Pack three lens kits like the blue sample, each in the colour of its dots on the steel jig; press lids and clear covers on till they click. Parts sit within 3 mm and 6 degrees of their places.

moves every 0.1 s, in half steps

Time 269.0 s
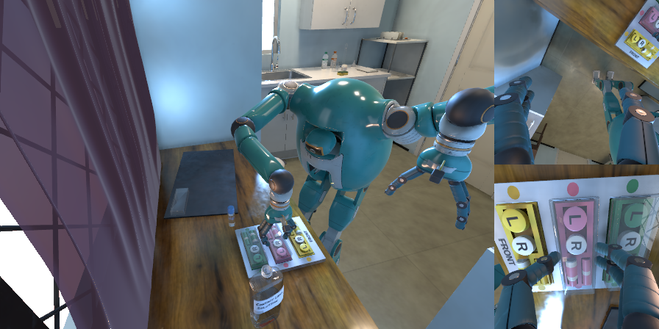C532 R520661390498600500403498476050t500467644i512534646m488534646e493591459 L601598358500600501432499573126t500575645i512426647m488426647e672538382

Rt500498500i500502500m500502500
Rt500498500i500503500m500503500
Rt500498500i500503500m500503500
hold
Rm500501500
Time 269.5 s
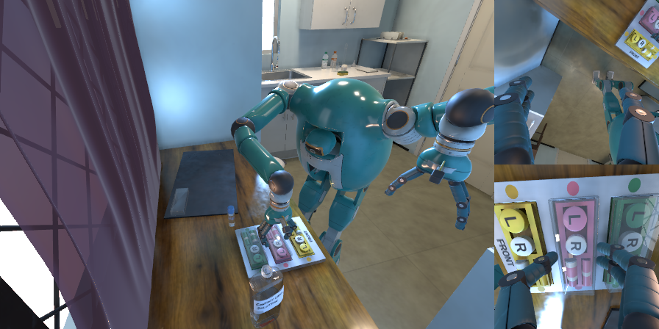C532 R520662390498600500403499476058t500463644i512538646m488538646e493591459 L601598358500600501432499573126t500575645i512426647m488426647e672538382

R500496500t500499500
R500476500t500498501
R495452503t500496501i500502501m500502501
R474430514500502500500
R448420529500506500500i500502500
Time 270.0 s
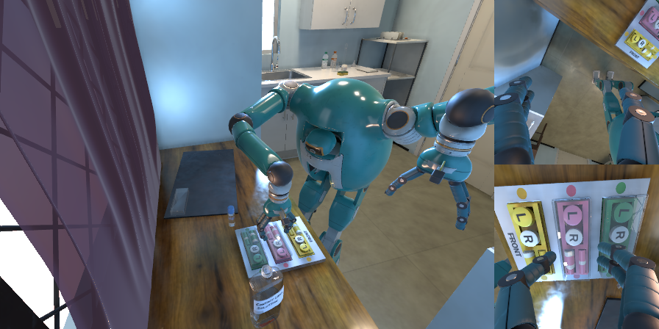C532 R518652392498600500403498477063t500460645i512540647m488540647e490586460 L601598357500600501432499573126t500575645i512426647m488426647e672538382

R423428541500506500500m500501500
R407444551501504499500
R397458556501504499500
R393468557501506499500
R390476558503506500500
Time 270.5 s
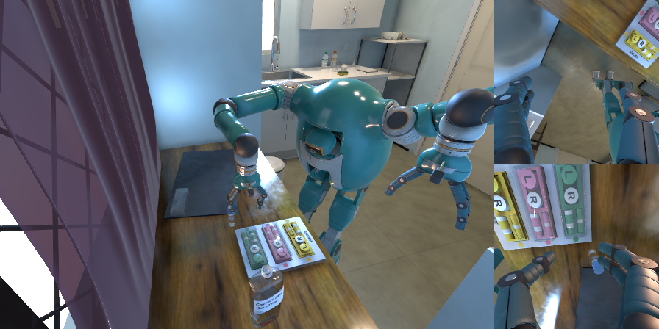C532 R492637405499600500402499482064t500459645i512541647m488540647e474577478 L601598358500600501432499573126t500575645i512426647m488426647e672538382

R390482558503506500500
R392490559500506500500
R390494560500504500500
R389498559500504500500
R390502558500506500500
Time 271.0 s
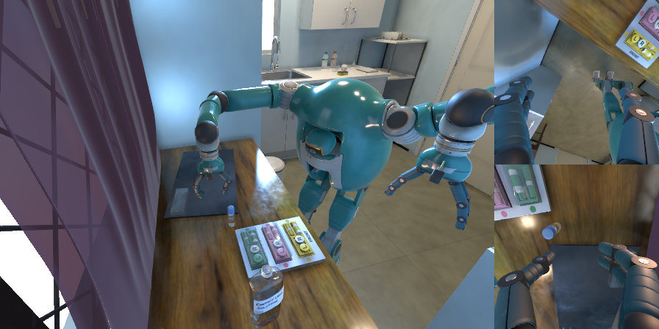C532 R462634422500600500401500487064t500459645i512541647m488540647e466575497 L601598358500600501432499573126t500575645i512426647m488426647e672538382

R390508558500506500500
R390516558500506500500
R391526556500506500500
R397536556501504501500
R415548548501504501500
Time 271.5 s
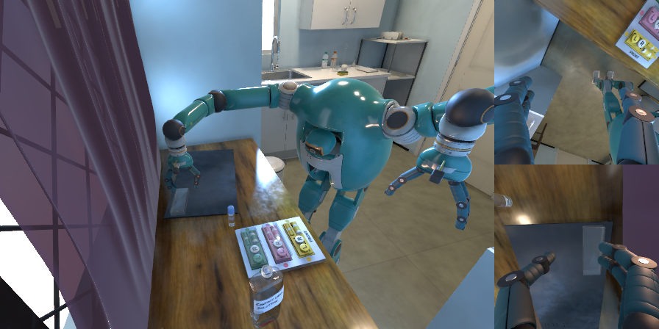C532 R433640438501600500400501492064t500459645i512541647m488540647e464578506 L601598358500600501432499573126t500575645i512426647m488426647e672538382

R438558533500504500500
R467550516
R489534504500502503500
R497520500
R500510500
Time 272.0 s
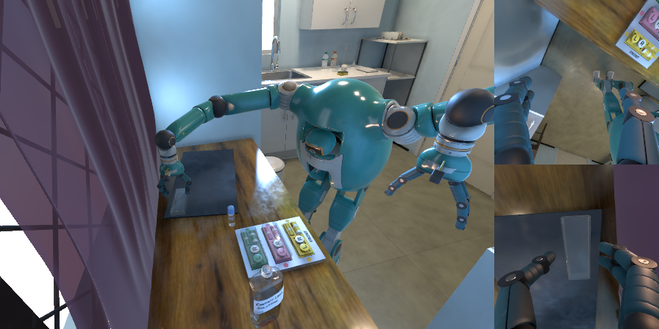C532 R424651443501600501400501494064t500459645i512541647m488540647e464583505 L601598358500600501432499573126t500575645i512426647m488426647e672538382

R500502500500500500500
hold
hold
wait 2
R500514516
R498528530
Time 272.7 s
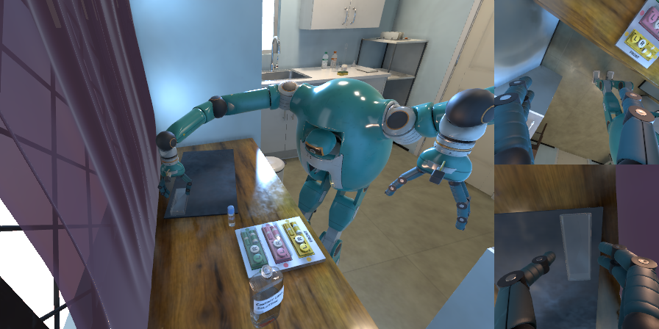C532 R424653445501600501400501494064t500459645i512541647m488540647e464584506 L601598357500600501432499573126t500575645i512426647m488426647e672538382

R495538530
R495542517
R498542509
R500534503
R500522500
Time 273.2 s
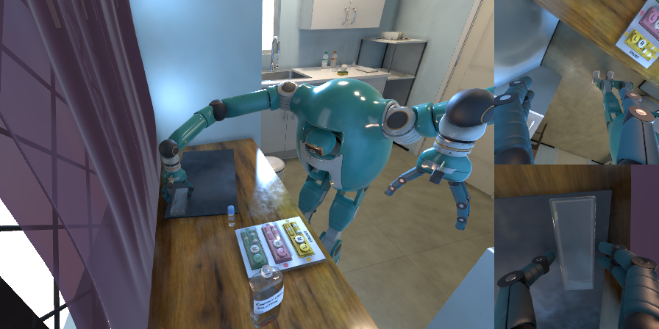C532 R423663449501600501400501494064t500459645i512541647m488540647e464589509 L601598358500600501432499573126t500575645i512426647m488426647e672538382

R500512500
hold
hold
R500500500t500504500i500496500m500496500
Rt500505500i500495500m500495500
Rt500505500i500495500m500495500
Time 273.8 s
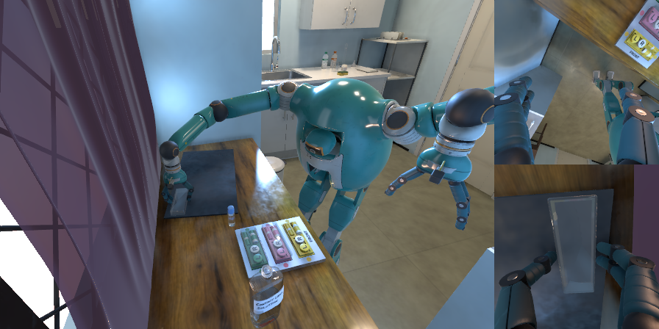C532 R423664449501600501400501494057t500463645i512537647m488537647e464590509 L601598358500600501432499573126t500575645i512426647m488426647e672538382

Rt500505500i500495500m500495500
Rt500505500i500495500m500495500
Rt500499500i500495500m500499500
Rt500513497i500491498m500490498
Rt500526492i500481495m500480495
R500498500t500537486i500474492m500473492
R500490500
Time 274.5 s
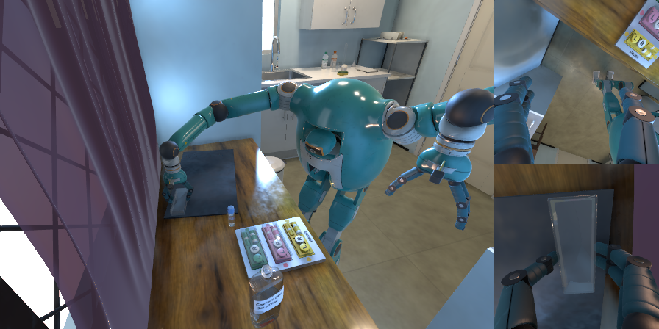C532 R423664449501600501400501494050t500466645i512533646m488533646e464589509 L601598358500600501432499573126t500575645i512426647m488426647e672538382

R500482500t500536486i500472492m500472492
R500484500
R501492499
hold
hold
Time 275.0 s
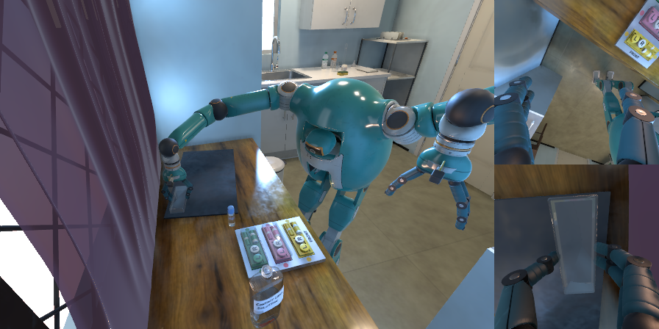C532 R423661449501600501400501494049t500467645i512533646m488533646e464588509 L601598358500600501432499573126t500575645i512426647m488426647e672538382

hold
R500476500
R504448498500498500500
R523422489501498499500
R547410477503496497500
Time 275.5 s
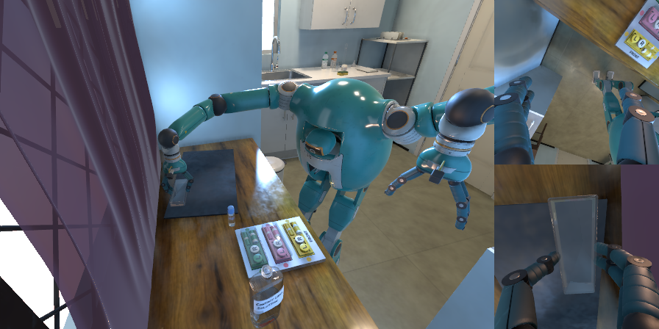C532 R427649447501600501400501493049t500467645i512533646m488533646e463583511 L601598358500600501432499573126t500575645i512426647m488426647e672538382

R570414466
R588428461500496497500
R598444456501496496500
R603456453503496497500e504476474
R609468449503496497500e506480463
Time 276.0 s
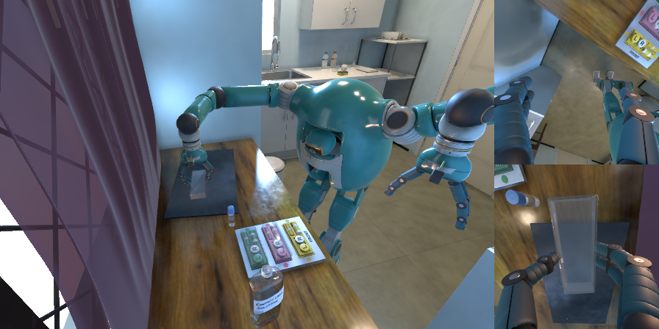C532 R452632435502600502401503489049t500467645i512533646m488533646e463574508 L601598358500600501432499573126t500575645i512426647m488426647e672538382

R610474448501496496500
R612480446501496496500
R612488446501496499500
R612494446501496499500
R612498449501496496500
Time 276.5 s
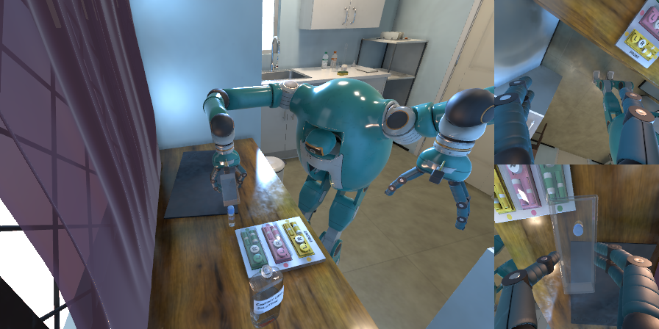C532 R483628420504600504401505485049t500467645i512533646m488533646e467573494 L601598358500600501432499573126t500575645i512426647m488426647e672538382

R612502449501496496500
R610508448500496497500
R610516448501496499500
R610522448501496499500
R609532449500496497500
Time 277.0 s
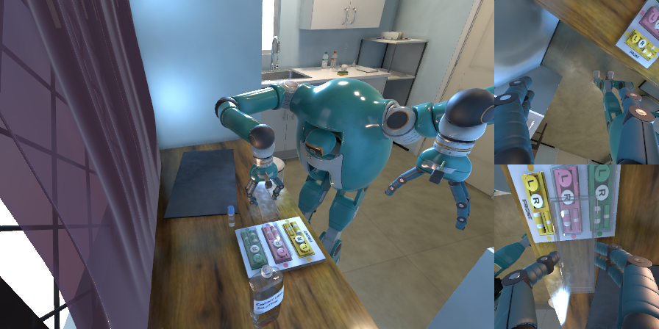C532 R513632406506600505402507482049t500467645i512533646m488533646e478576473 L601598358500600501432499573126t500575645i512426647m488426647e672538382

R605540451500496497500
R599554454500496497500
R588566458500496497500
R568578469501496499500
R543578479
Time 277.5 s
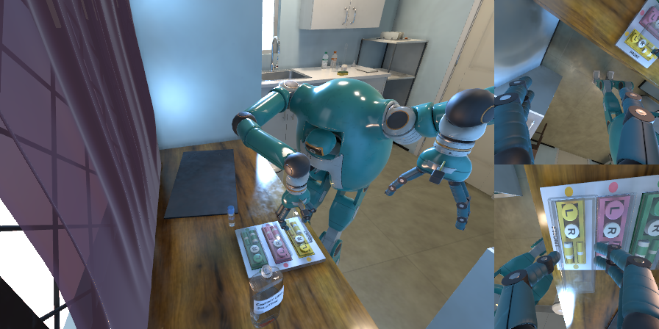C532 R537650395507599507403509478049t500467645i512533646m488533646e494585456 L601598358500600501432499573126t500575645i512426647m488426647e672538382

R519560490499498499500
R505536497
R501518501
R500508500
hold
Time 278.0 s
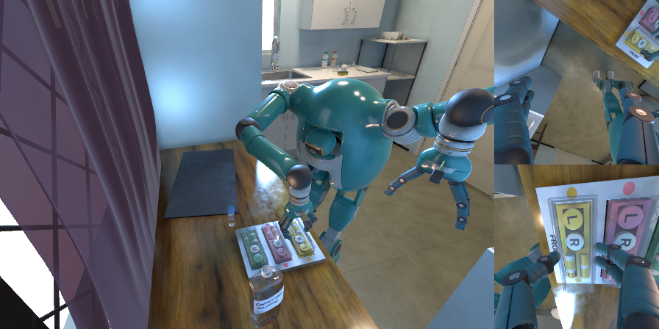C532 R538657394508599506403509477049t500467645i512533646m488533646e497590455 L601598358500600501432499573126t500575645i512426647m488426647e672538382

hold
hold
R500510500
R501516501
R503512505
R505504510499500501500
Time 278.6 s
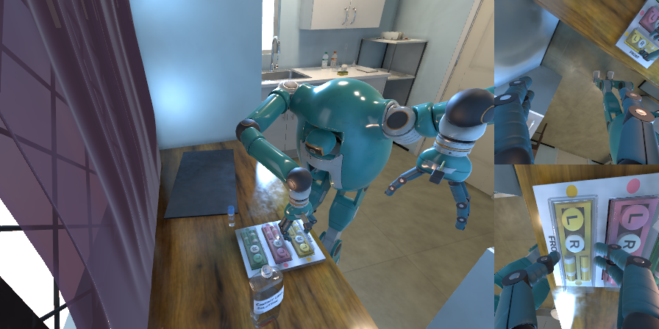C532 R539659394508599507403509477049t500467645i512533646m488533646e498592455 L601598358500600501432499573126t500575645i512426647m488426647e672538382

R506502508494500510500
R506504505488500516500
R504506501492500512500
R500510500
hold
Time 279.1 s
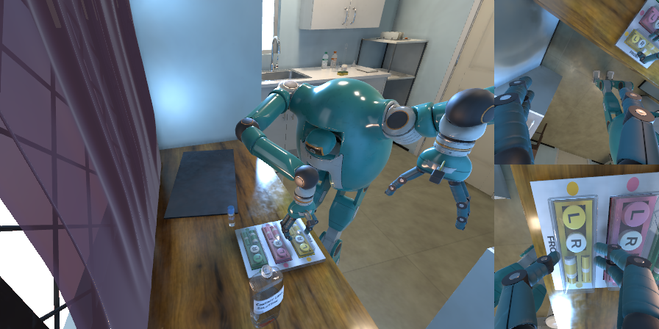C532 R539661395499600501403499477049t500467645i512533646m488533646e497591455 L601598358500600501432499573126t500575645i512426647m488426647e672538382

hold
hold
R500510500
R500518500
R500528500
R499538499t500534488m500471492
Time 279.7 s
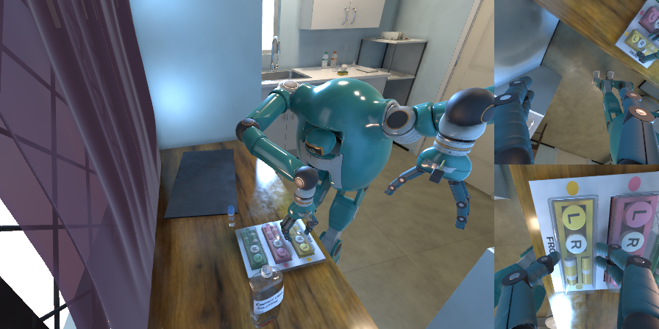C532 R539662395499600500403499477049t500467644i512533646m488534646e498591455 L601598358500600500432499573126t500575645i512426647m488426647e672538382

R499538499t500534487
R499534499
R497518500
R497500500
R499496499
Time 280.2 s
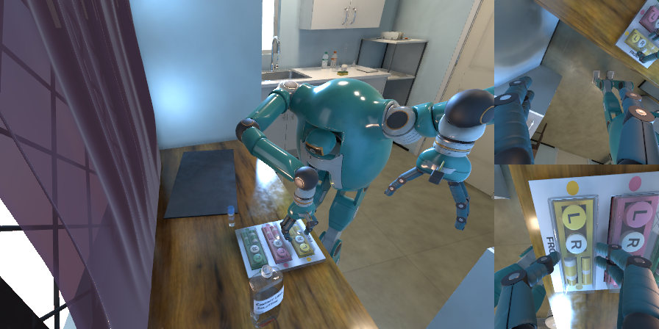C532 R539662395499600501403499477049t500467644i512533646m488534646e497591455 L601598358500600501432499573126t500575645i512426647m488426647e672539382

R500496500
R500496500
R500496500
hold
hold
